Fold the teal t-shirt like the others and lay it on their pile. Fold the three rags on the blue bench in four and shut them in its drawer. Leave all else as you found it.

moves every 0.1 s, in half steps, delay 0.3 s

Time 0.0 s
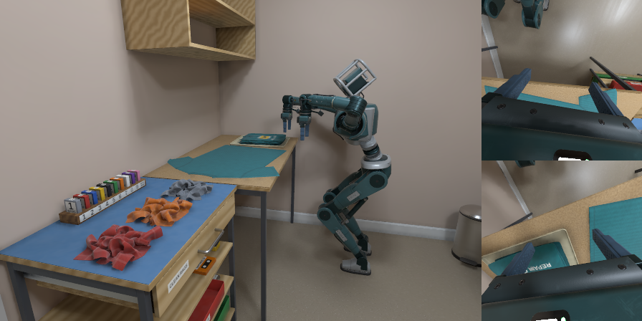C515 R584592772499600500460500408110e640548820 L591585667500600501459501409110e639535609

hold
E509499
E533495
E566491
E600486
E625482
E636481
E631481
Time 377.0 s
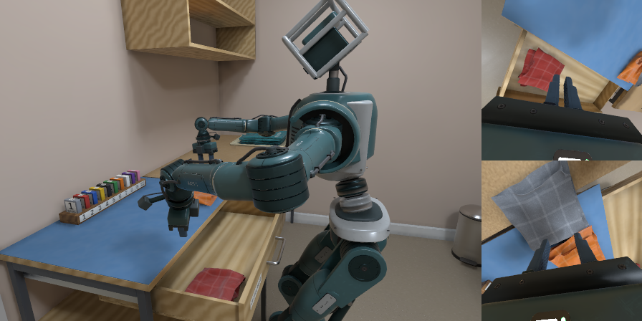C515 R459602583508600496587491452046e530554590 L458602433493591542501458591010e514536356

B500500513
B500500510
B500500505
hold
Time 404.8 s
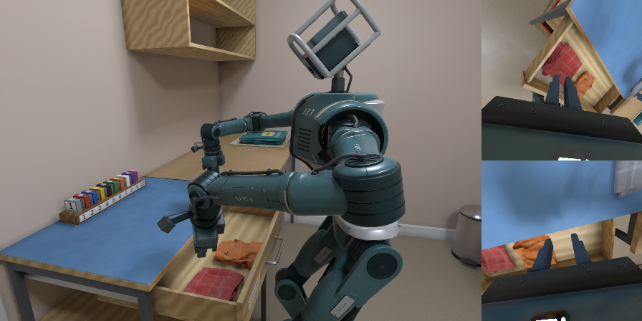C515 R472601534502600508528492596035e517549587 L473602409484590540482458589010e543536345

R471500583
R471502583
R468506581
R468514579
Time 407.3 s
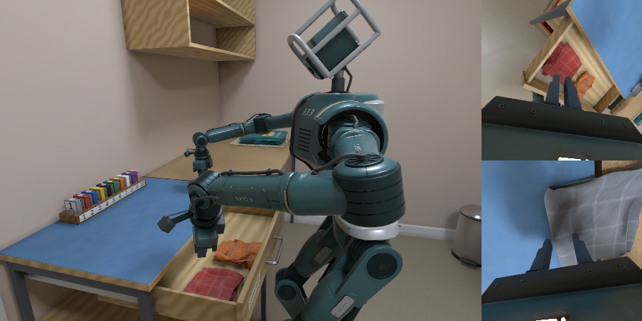C515 R455619578502600507528492596038e526552594 L473601409484591540482458589010e543537345

R500502500
R500506500
R500508500
R500508500
R500508500
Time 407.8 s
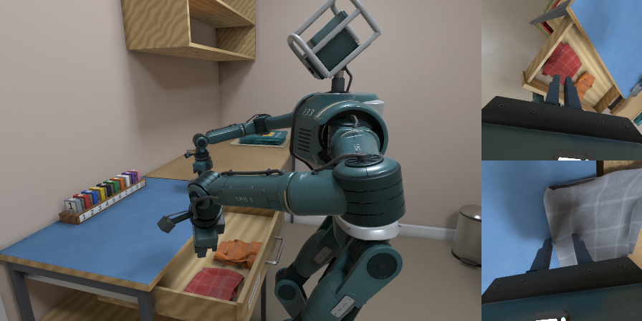C515 R455620578502600507528492596038e526553593 L473602409484591540482458589010e543537345

R502508500
R500508500
R500508500
R500510500
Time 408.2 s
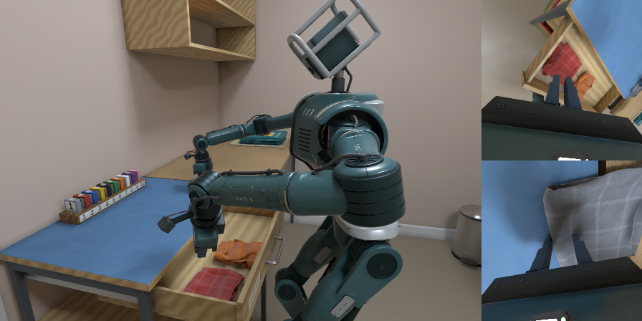C515 R455622578502600507528492596038e526553593 L473602409484591540482458589010e543537345

hold
hold
hold
hold
R500508500
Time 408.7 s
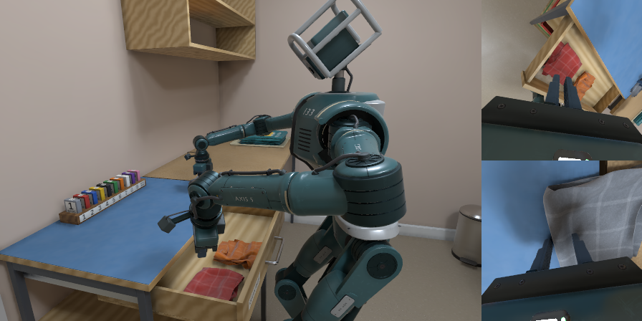C515 R455622578502600507528493596038e526554593 L473601409484590540482458589010e543536345

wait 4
R500508502500500500497
R502508504
R503508508502500498494
hold
R503508508502500500494
R503508510502500500500
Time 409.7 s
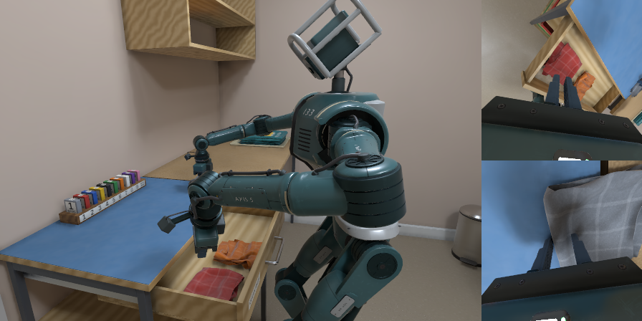C515 R455622578501600507528493596036e526554593 L473602408484590540482458589010e543537345

R505508508504500498495
R505508508
R502508506502500498494
R503508508502500498500
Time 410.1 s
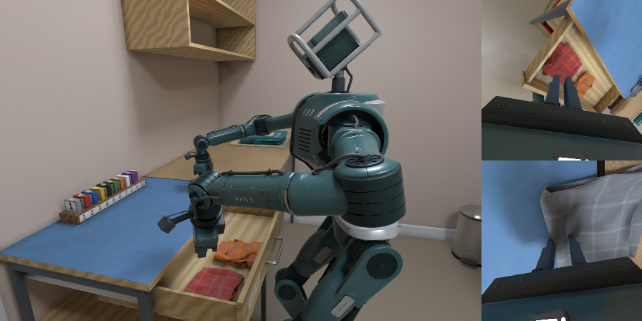C515 R455622579501600508528492596025e526554593 L473602408484590540482458589010e543537345

R505508508502500500494
R505508510502500500500
R505510512502500498495
R505510512
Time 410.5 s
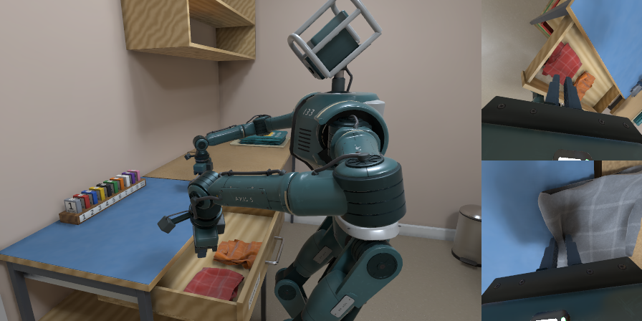C515 R455622580502600509528490596013e526554593 L473602408484590540482458589010e543537345

R507510511502500498495
R507510513502500498495
R505508512500500498495
R505510510500502498495
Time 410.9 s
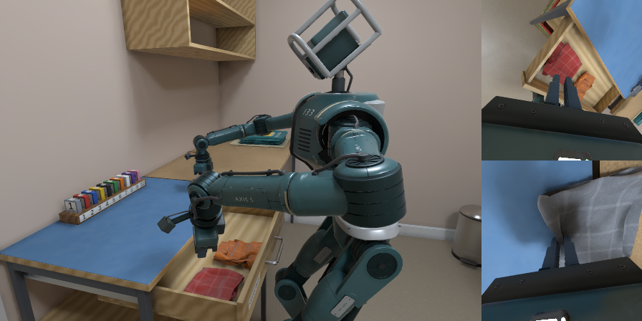C515 R456622581502599510528490596010e526553593 L473602408484590540482458589010e543536345

R505510508
hold
hold
hold
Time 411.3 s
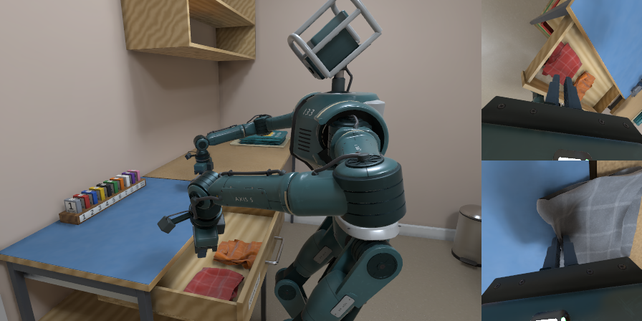C515 R456622582502600510528490596009e526553594 L473602408484590540482458589010e543537345

hold
R505506508
R505504508
R502502506
R502500504
R502500504
hold
R500500502
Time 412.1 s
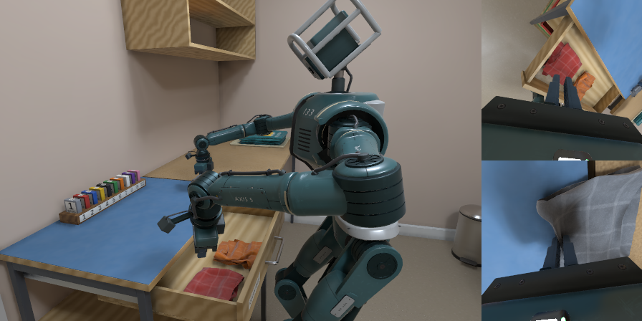C515 R456622582503599510528490595008e527553594 L473602409484590540482458589010e543537345

hold
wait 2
R500490502
R500476504
R502462506
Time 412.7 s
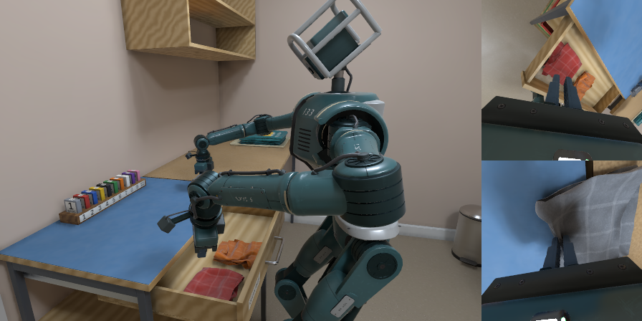C515 R457622582503599510528489595008e527553594 L473601409484590540482458589010e543537345

R503452508500498500500
R503442508
R505436508502500500500
R504432506504500500500
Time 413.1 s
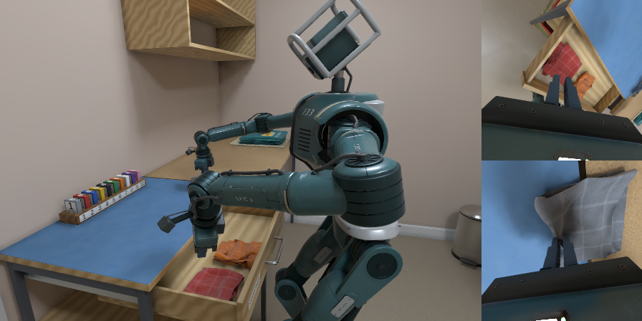C515 R457616583503599510528489595008e527551595 L473601409484591540482458589010e543537345

R504432506504500498500
R506434504504500498500
R510436499504500498500
R521438492506500498500
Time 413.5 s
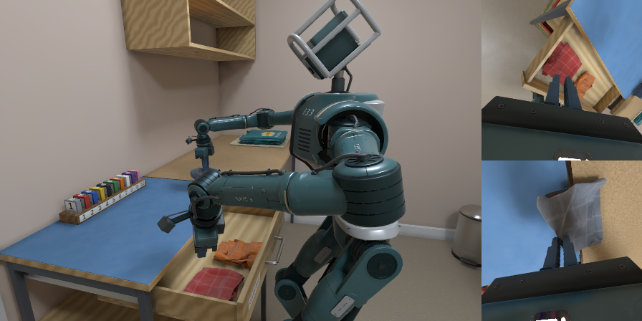C515 R458604585503599512528488595008e529547597 L473601409484591540482458589010e543537345

R531440487508500497500
R541452483510500497500e517478513
R548468476510500495500e519484513
R552484474510500495500e519488513
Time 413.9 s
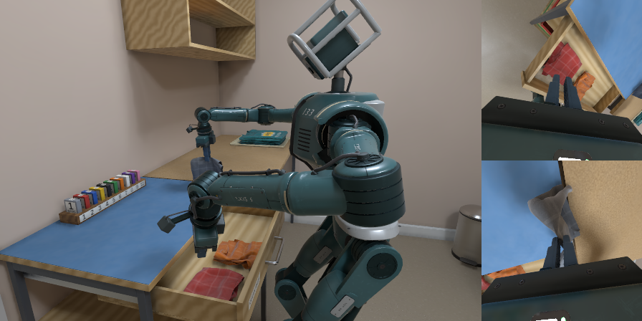C515 R461589584504599516527484595008e530542598 L473602409484591540482458589010e543537345

R554494472508500495500e521496512
R558498471508500497500
R560498469510500497500
R562500467510500495500e513490507
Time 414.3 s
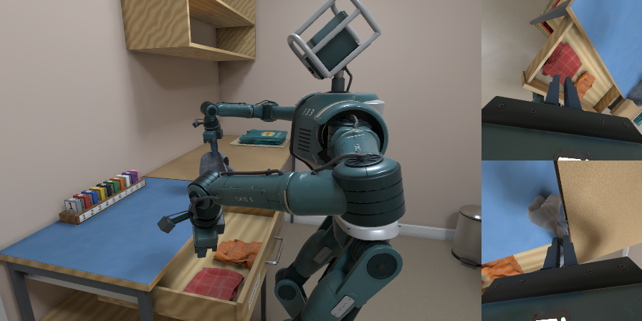C515 R470583580506597523527477594008e534539601 L473602409484591540482458589010e543536345

R562500467510500495500e513486507
R562498467510500497500e511480507
R560500469508500497500e508474503 Le500502500
R562504469508500495500e504470500
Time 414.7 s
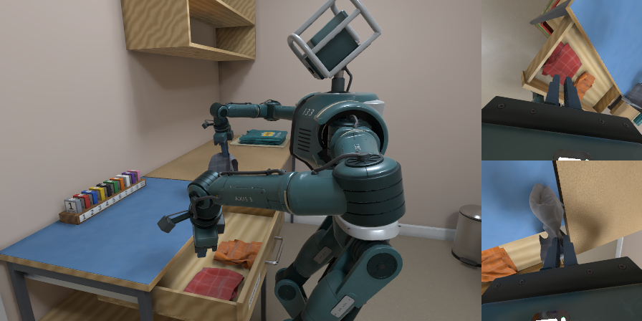C515 R484583573508595530526469591008e538538603 L473601409484590540482458589010e543537345

R562508469510502495500e500476500
R562512469510502497500e496476496
R560516469510500497500e489476493
R554522472510500495500e483476491
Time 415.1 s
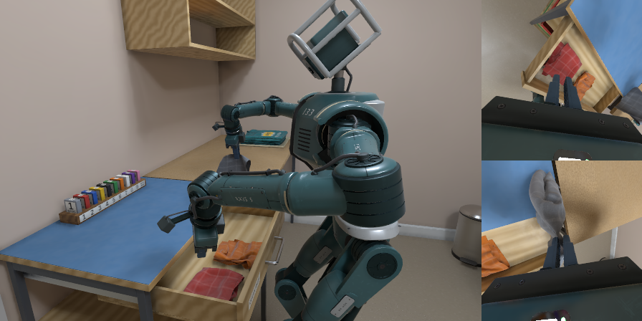C515 R498584566510592537525462589008e540533604 L473602409484591540482458589010e543537345

R546526474510500495500e475482486
R536534479508500497500e470490480
R529540482508500497500e468502482
R519538486
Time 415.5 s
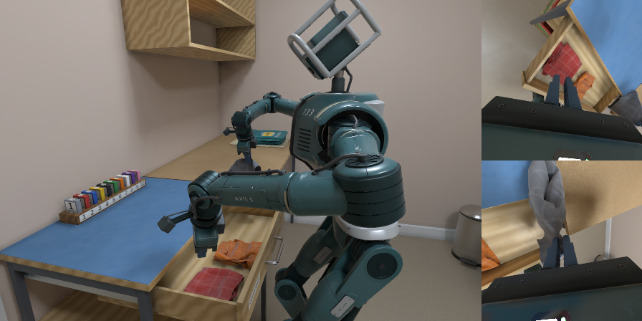C515 R510588560512589544525455586008e538528603 L473601409484591540482458589010e543537345

R511530491504500498500
R506516496
hold
hold
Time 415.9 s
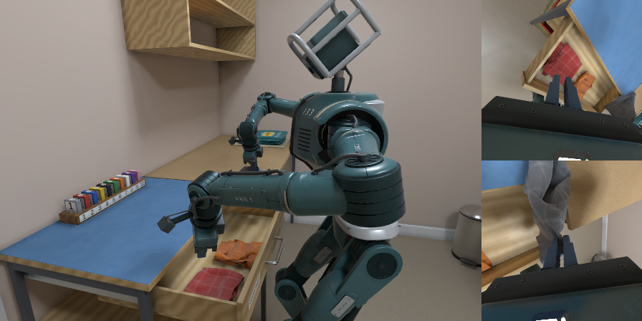C515 R515595557514587548524450583008e532528600 L473602409484591540482458589010e543537345

hold
hold
hold
hold
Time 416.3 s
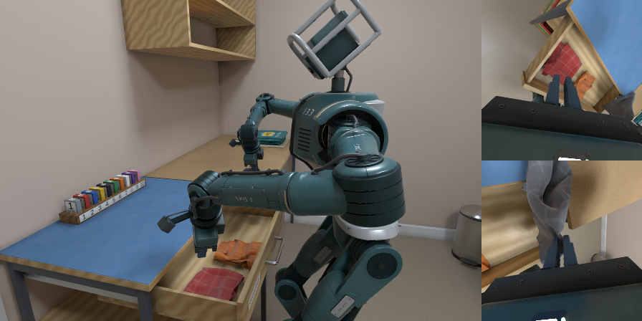C515 R516596557514586549524449583008e530529599 L473602409484591540482458589010e543537345

hold
hold
hold
hold
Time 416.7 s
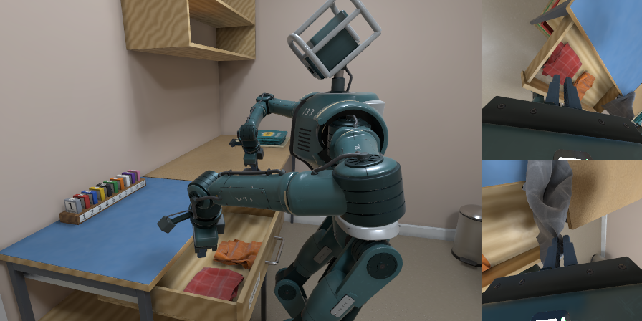C515 R515596557514586548524450583008e530529599 L473602409484590540482458589010e543537345

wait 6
R496486498498502502500
R490472499494504504500
R484456497490506505500
R478446496489508507500
R469440492489510509500
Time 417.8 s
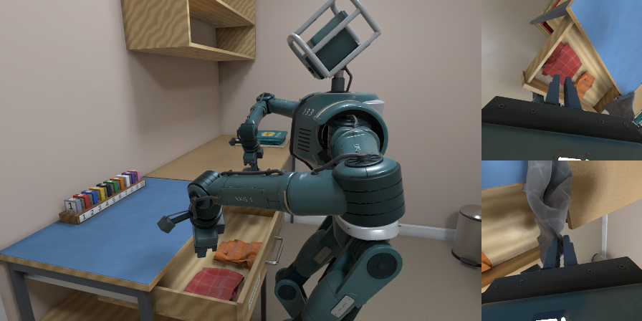C515 R515595556513587547525451583008e531528599 L473602409484591540482458589010e543537345

R465440489487512509500
R463452487487516509500
R461464485489518511500
R456474481491522513500e489484491
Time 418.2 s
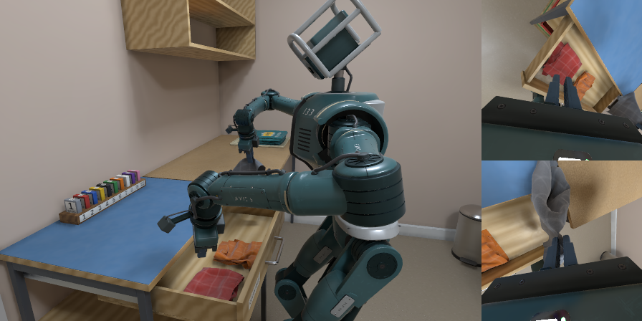C515 R510583555511591539533459585008e535524601 L473602409484590540482458589010e543537345

R452480478493528515500e481482483
R448484474495532514500
R445486470495532512500
R445486466495532512500
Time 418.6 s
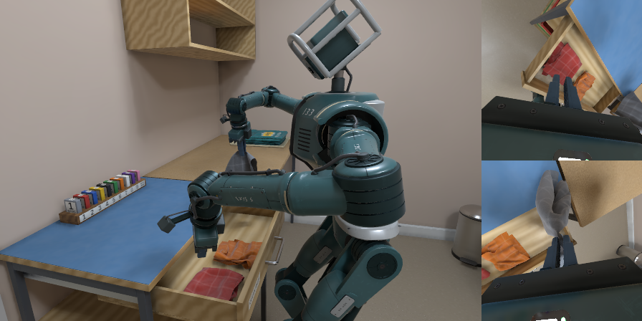C515 R501576552509595530548469582008e535521600 L473602409484591539482458589010e543537345

R445490464495532514500
R445494464495532514500
R445496464495532514500
R445498464493532513500
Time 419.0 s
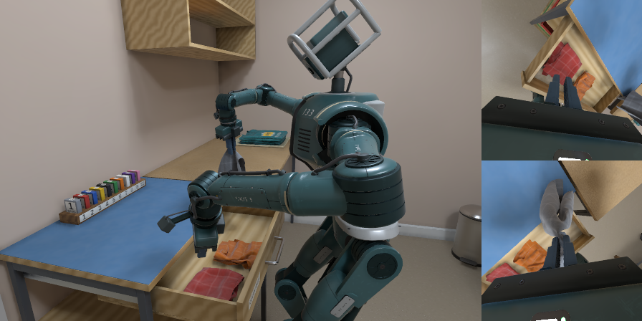C515 R490573545506597525569478569008e528518595 L473601409484591539482458589010e543537345

R447498466493532511500e469492468
R447500466495532510500e469492466
R447502464495534508500e469496464
R449504464495534508500
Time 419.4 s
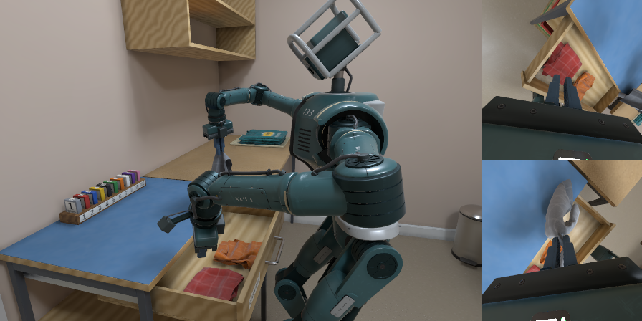C515 R478572538503598520585487551008e521518589 L473602409484591539482458589010e543537345

R449502464495534508500
R449502462495532508500
R451504460495532508500
R454504458495534508500
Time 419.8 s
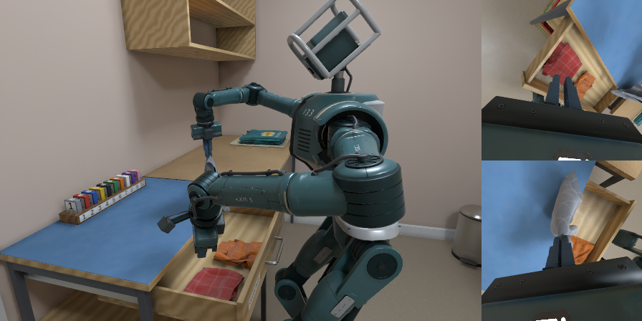C515 R467572530501599516596494529002e514517581 L473602409484591539482458589010e543537345

R456504455493534509500
R458504451493528509500
R460506447493524509500e476500454
R461506445493522509500
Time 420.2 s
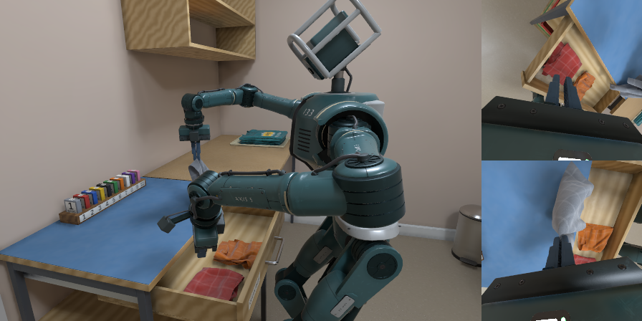C515 R458573523499599512600500508002e508518573 L473602409484591539482458589010e543537345

R463506443493522507500
R467508444493520507500
R472508448494518506500
R479508460494514504500
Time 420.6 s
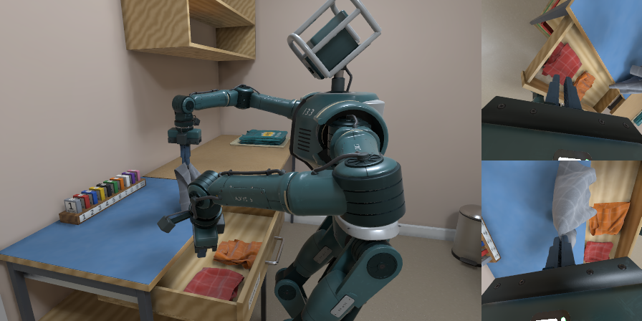C515 R448574510495600507599506486002e503518563 L473602409484590540482458589010e543537345

R484504471496510504500
R491502485498506502500
hold
hold
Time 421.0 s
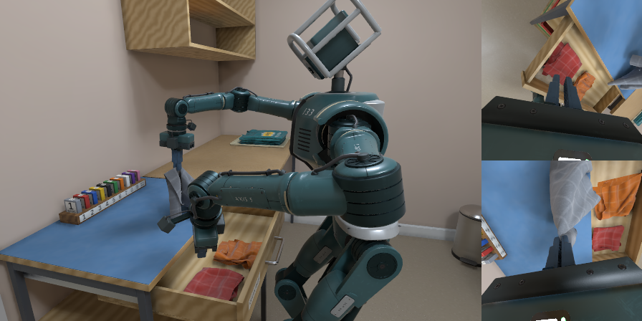C515 R443576500492600503596508474002e499521554 L473602409484591540482458589010e543537345

hold
hold
hold
hold
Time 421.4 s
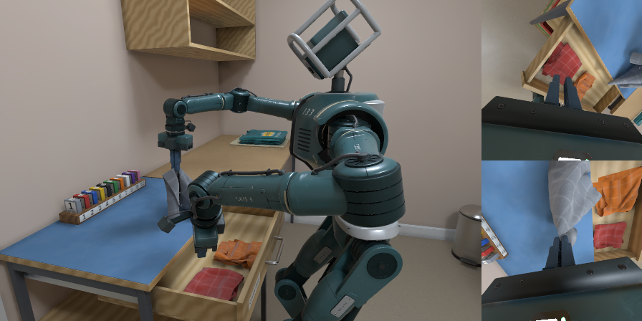C515 R442576499492600503596509472002e498521552 L473602409484591540482458589010e543537345

hold
hold
hold
hold
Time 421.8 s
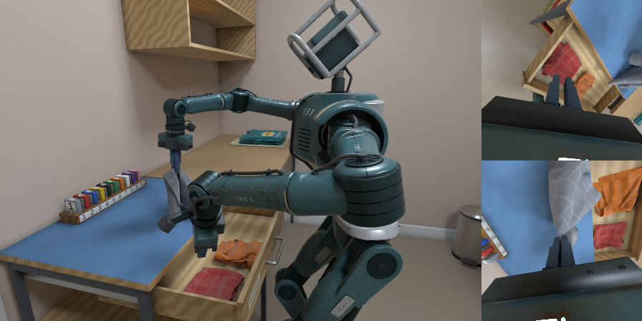C515 R442576499492600503596509472002e498521552 L473602409484590540482458589010e543537345

hold
hold
hold
hold
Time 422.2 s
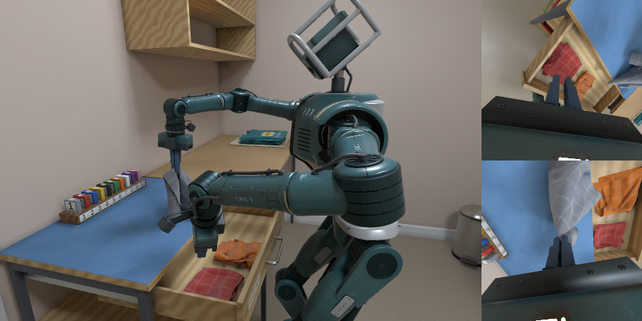C515 R442576499492600503596509472002e498521552 L473602409484590540482458589010e543537345

hold
hold
hold
hold
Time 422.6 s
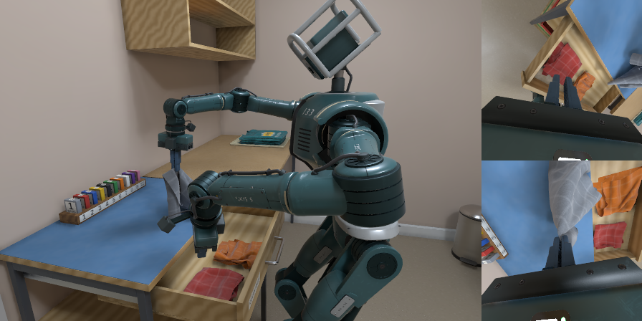C515 R442576499492600503596509472002e498521552 L473602409484591540482458589010e543537345

hold
hold
hold
hold
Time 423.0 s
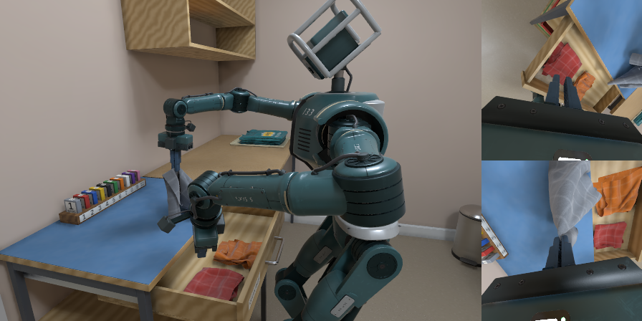C515 R442576499492600503596509472002e498521552 L473602409484591540482458589010e543537345

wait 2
R494506494498500504500
R485516487496500506500
R478528482495500508500
R472536476493500511500e495518488
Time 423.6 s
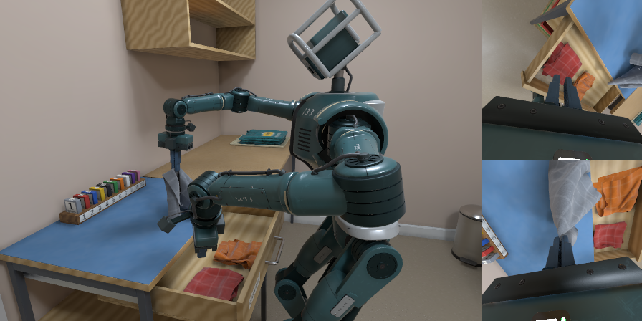C515 R442576499492600503596509472002e498521552 L473602409484591540482458589010e543537345

R466542475493500513500e495520484
R464548473493500515500e492526481
R464552473491500515500e495528484
R466554475491500515500e493532483
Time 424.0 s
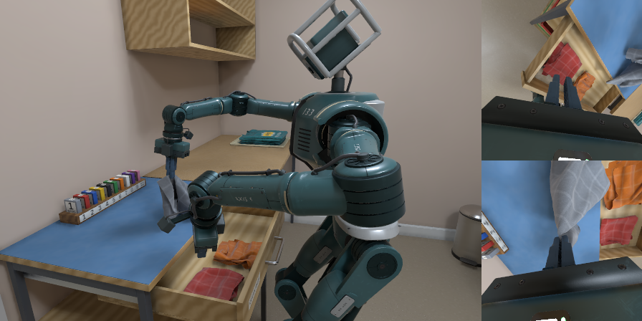C515 R438581495486599499595513472002e497524550 L473602409484591540482458589010e543537345

R468554478493498515500
R468556478493498515500
R468558478493500515500
R470558478495500512500
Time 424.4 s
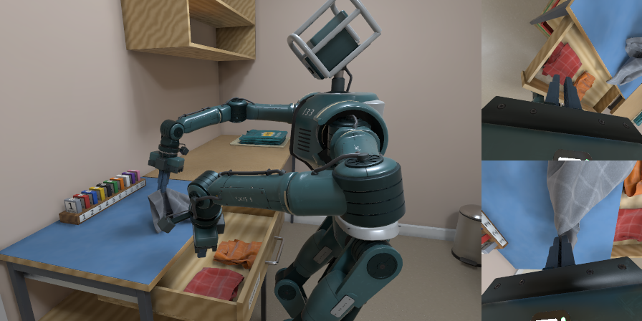C515 R429593489475597493593522471002e496530546 L473601409484590540482458589010e543537345

R468562478495500512500
R470562478497500510507
R479544486497500508500
R489522493498500506517
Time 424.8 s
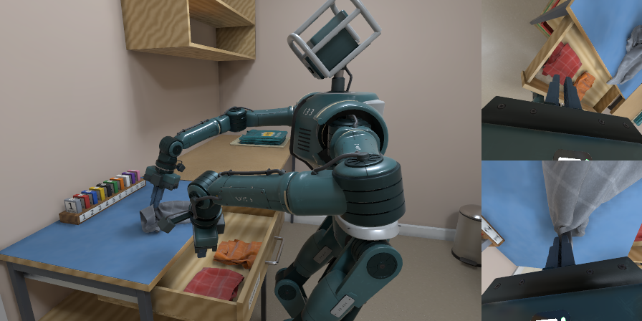C515 R423604485467594489591528470002e495538542 L473602409484591539482458589010e543536345

R496506498
hold
hold
R502496502500500500503
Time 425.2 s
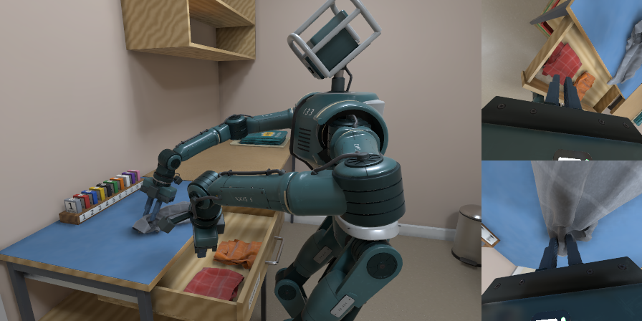C515 R419613482462591487589533470018e496545536 L473602409484591540482458589010e543536345

R508478505504494494500
R515456513507488489500
R524436520511484487500e495454518
R532434526511484485504e498452526
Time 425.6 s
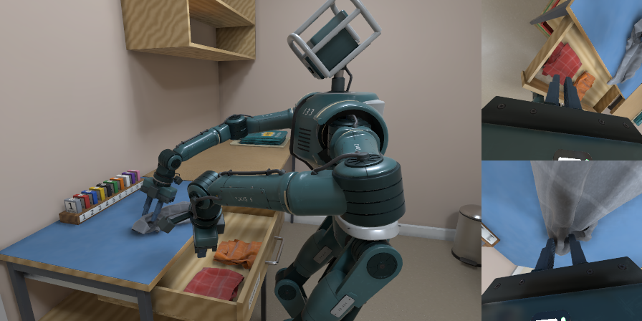C515 R419613482462591487589533470027e496545536 L473602409484590540482458589010e543536345

R532450526509480487500e500464530
R528474526507474491500
R526488528507470493500
R526492528507468493500
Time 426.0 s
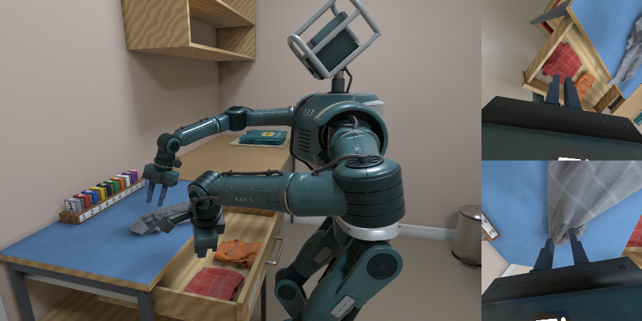C515 R425600486472595490595526483031e495537540 L473602409484590540482458589010e543537345

R524492528507468493500
R524494528507468493503
R524496528507466493500
R524496530506466494500
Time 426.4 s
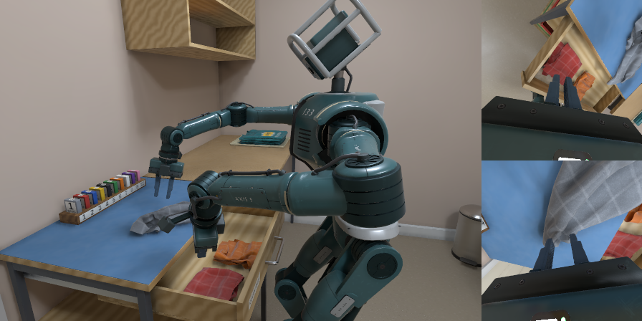C515 R430597492479597490597522506031e496534548 L473602409484590540482458589010e543537345

R525496532506468494500
R525498534508468495500e506490526
R525498532508466495500
R523498534506466494503
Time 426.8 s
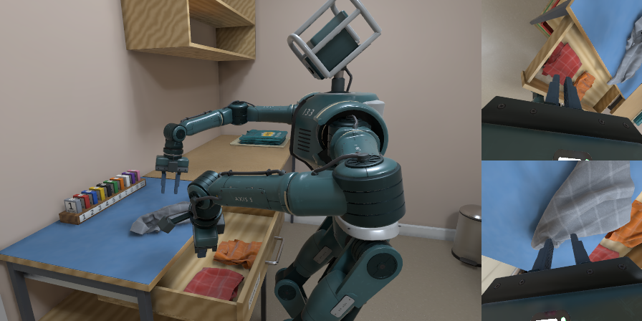C515 R435596498485598490594517530034e498534554 L473602409484590540482458589010e543537345

R523498536506468494500
R523498536507468493500
R521498534508470495500
R519498531506474496500
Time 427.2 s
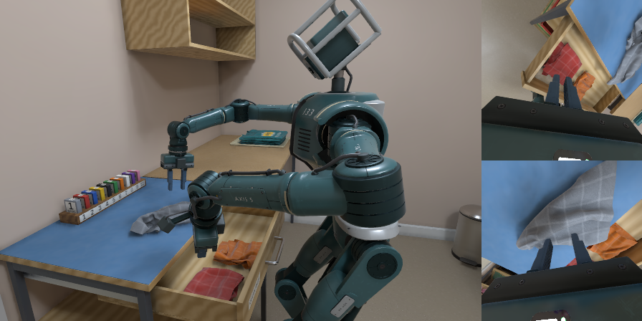C515 R440596506491599492584512553037e499532560 L473602409484590540482458589010e543537345

R514500525504478496500
R510500519504484496500
R505500510502492498500
hold
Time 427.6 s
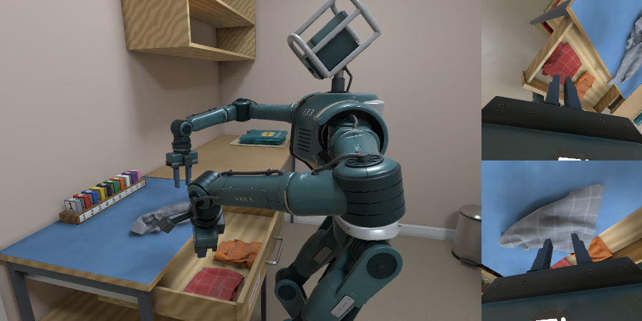C515 R444596512495600495573507568037e502532565 L473602409484590540482458589010e543537345

hold
B500500499
B500500489
B500501472
B500501455
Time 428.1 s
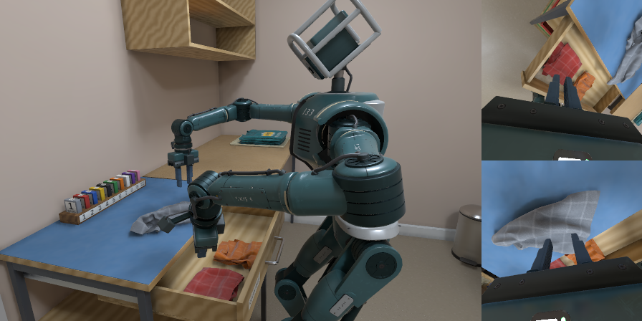C515 R446596514497600496567505574037e502532567 L473602409484590540482458589010e543537345

B500501445
B500501445
B500501455
B500501473
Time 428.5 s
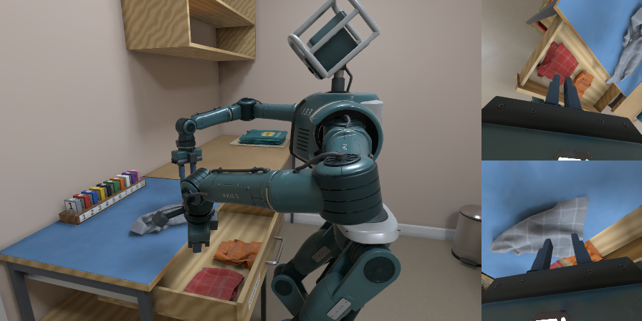C515 R448595521497600497571505570037e509532572 L470602414486590540487458590010e534537348

hold
hold
hold
hold
